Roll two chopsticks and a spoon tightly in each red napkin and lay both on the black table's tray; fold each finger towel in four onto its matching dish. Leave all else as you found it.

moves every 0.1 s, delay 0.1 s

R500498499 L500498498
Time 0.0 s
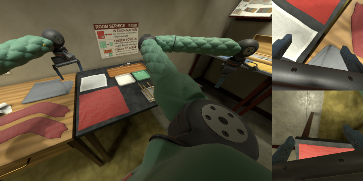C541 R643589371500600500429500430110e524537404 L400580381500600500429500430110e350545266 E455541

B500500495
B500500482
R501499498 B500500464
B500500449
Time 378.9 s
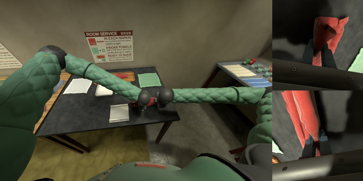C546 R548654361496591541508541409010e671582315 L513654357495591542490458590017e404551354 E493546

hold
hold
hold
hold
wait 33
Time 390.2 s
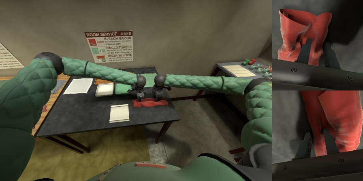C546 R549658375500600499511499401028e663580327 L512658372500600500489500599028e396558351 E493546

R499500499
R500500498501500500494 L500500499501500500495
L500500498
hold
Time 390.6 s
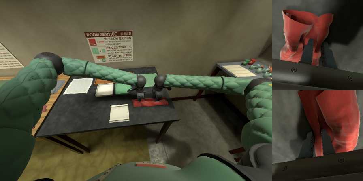C546 R549658375500600500511500401018e663580327 L512658372500600500489500599019e396558351 E493546

L499501498
R499501498500500500497 L499501498500500500496
L499500498
R499500498
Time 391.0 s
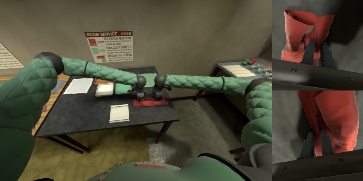C546 R549658374500600500511500401015e663580327 L512658371500600500489500599015e396558351 E493546

hold
R500500498500500500496 L499501498500500500496
hold
L499500498
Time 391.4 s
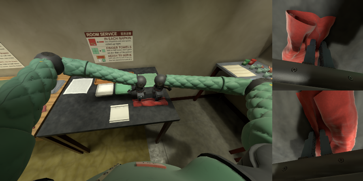C546 R549658374500600500511500401011e663580326 L512658371500600500489500599011e396558351 E493546

R499501499
R499501499500500499497 L499500498500500500497
R499500498
L499501498500500500504
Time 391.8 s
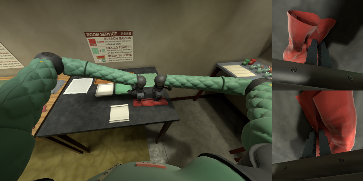C546 R549658374500600500511500401008e663580327 L512658371500600500489500599006e396558351 E493546

hold
R500501498500500500497 L500501498501500500497
L500500498500500500497
L499501498500500500500
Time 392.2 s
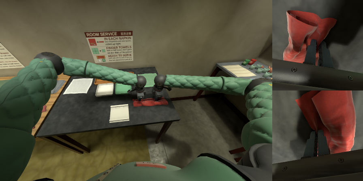C546 R549658374501600500511500401004e663580327 L512658371500600500489500599009e396558351 E493546

L499501499500500500505
R500500498 L499500498500500500495
R500500498500500500490
R499501498 L499501498
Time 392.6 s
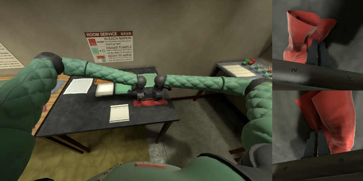C546 R549658374500600500511500401004e663580326 L512658371500600500489500599004e396558351 E493546

hold
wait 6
R500499498501500500500 L500499498501500500500
R500497498 L500497498
R500495498502500500500 L500494498502500500500
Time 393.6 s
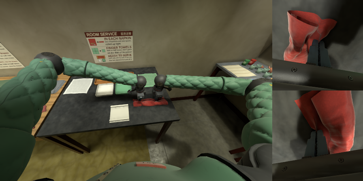C546 R549658374500600500511500401002e663580326 L512658370500600500489500599002e396558351 E493546

R499492498502500500500 L499492498503500500500
R499490497503500500500 L499490497503500500500
R499489497503500501500 L499489497503500500500
R500489496504500501500 L500489496504500500500
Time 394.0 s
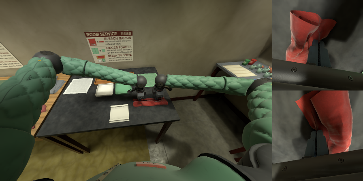C546 R549656373500600503511503401002e664579325 L512656370500600503489497599002e396556350 E493546

R500489495505500501500 L500490495505500500500
R500491494505500500500 L500491494505500501500
R500492494506500500500 L500491493505500501500
R500492492506500500500 L501492492506500501500
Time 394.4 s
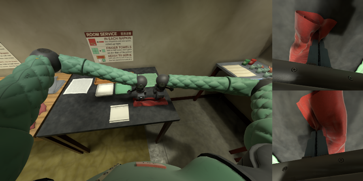C546 R549652371499600509511509401002e666578323 L513652368499600510489490599002e395553350 E493546

R500492492505500501500 L500493492506500500500
R500493491505500501500 L500493492506500500500
R500495491506500501500 L499494491506500500500
R500496491506500500500 L500496491505500501500
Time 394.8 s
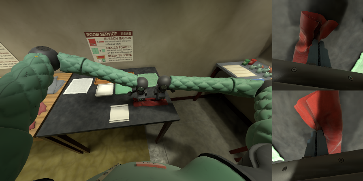C546 R549649369498599517511517402002e669577320 L513650365499598518489482598002e396551351 E493546

R500496491506500500500 L500497490505500501500
R500497490505500500500 L501498490505500501500
R501498490505500501500 L501498490506500501500e507497503
R500498490505500501500 L501498490506500500500
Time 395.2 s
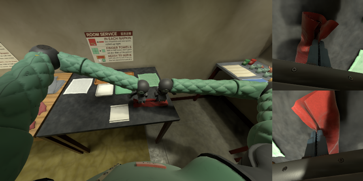C546 R550648365497597525511525404002e671577318 L513649362497597525489475596002e397550351 E493546

R500498490505500500500 L501498490505500500500
R500498490505500500500 L500499490504500501500
R500500490504500500500 L499500490504500501500
R500501489503500500500 L500501489503500500500
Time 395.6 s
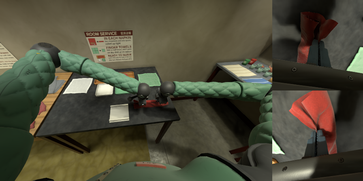C546 R550647362497595531510532406002e673577315 L514647359497595532489468594002e400548352 E493546

R500501490503500500500 L500501489503500500500
R501501491503500500500 L500501491503500500500
R500501491503500500500 L500501492
R500500493 L500500493502500500500
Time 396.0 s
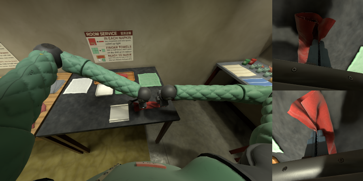C546 R551648358496593536510536407002e674578313 L514648355497593536490464593002e401549353 E493546

R500500496501500500500 L500500495
R500499497
R499499498
hold
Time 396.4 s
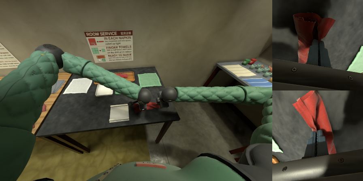C546 R551649356496593537510537408002e674579312 L514649353496593537490462592002e402550353 E493546

hold
hold
R499498498499500500510
R499497498497500500525e499494504
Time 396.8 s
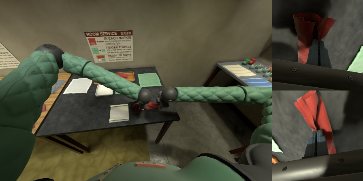C546 R551649356496593537510537408002e674579312 L514649353496593537490463592002e402550353 E493546

R499496498494500500500e498494505
R499495498492500499536
R499496498490500499500
R499496498488500499516
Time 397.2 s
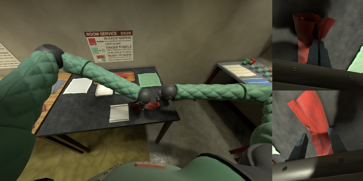C546 R551648356497596528510528405046e674577314 L514649353496593537490463592002e402550353 E493546

R499498498487500499500
R499499498486500498506
R499503498488500498500
R499505499491500499500
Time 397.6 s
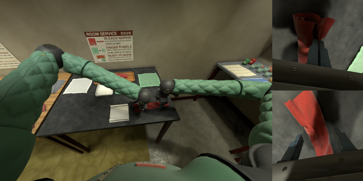C546 R551647355499600510511510401068e672576317 L514649353496593537490463592002e402550353 E493546

R499508498494500499500
R500510498496500499500
R500511499497500500500
R500511499498500500497
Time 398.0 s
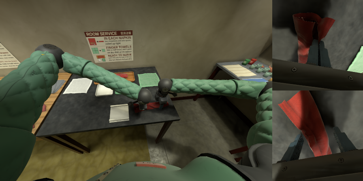C546 R551652355500600501511502401068e670577319 L514649353496593537490463592002e402550353 E493546

R499510499
R499509499500500500480
R499505498
hold
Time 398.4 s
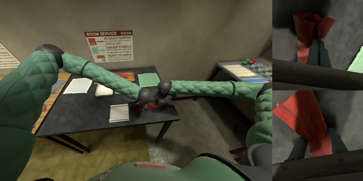C546 R551656355499600500511500401048e669579319 L514649353496593537490463592002e402550353 E493546

R499499497
R499499498500500499490
R499499498500500499490
hold
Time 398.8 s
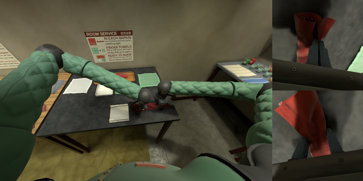C546 R551656355500600500511500401038e669580319 L514649353496593537490463592002e402550353 E493546

hold
hold
hold
R500498499501500500503
hold
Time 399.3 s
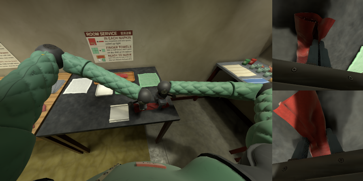C546 R551656354500600500511500401041e669580319 L514649353496593537490463592002e402550353 E493546

R499499499500500500497
hold
hold
hold
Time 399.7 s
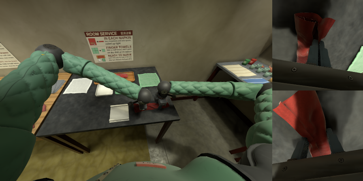C546 R551657354500600500511500401038e669580319 L514649353496593537490463592002e402550353 E493546

hold
L500498498499500500510
L500497497497500500524
L499496496494500500500
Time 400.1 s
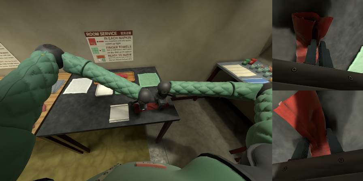C546 R551657354500600500511500401038e669580319 L514649353496593536490464593019e402550353 E493546

R500498499500500500503 L499495495492500499519
L500495494490500499500
L500496494489500499515e495501498
R499499499500500500497e498500502 L500497494487500499500e494502498
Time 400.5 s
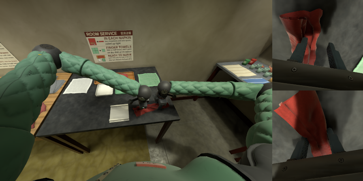C546 R551656354500600500511500401041e669580319 L515647351497597525489475596055e400549352 E493546

Re498499503 L500498494487500498506
L500502494488500498500
R499498499 L500505496490500498500
L499508498493500499500
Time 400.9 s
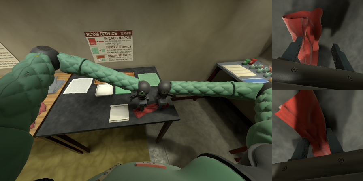C546 R551657354500600500511500401038e669579319 L515648349499600507489492599066e397551351 E493546

L499511498495500500500
L499512498497500500500
R499498499500500500503 L500512498
L499511499
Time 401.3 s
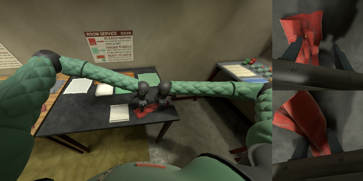C546 R551657354500600500511500401038e669579319 L515652349500600500489500599066e396555351 E493546

L499510499500500500500
R499499499501500500497 L499509499
L499508499
R500499499500500500508
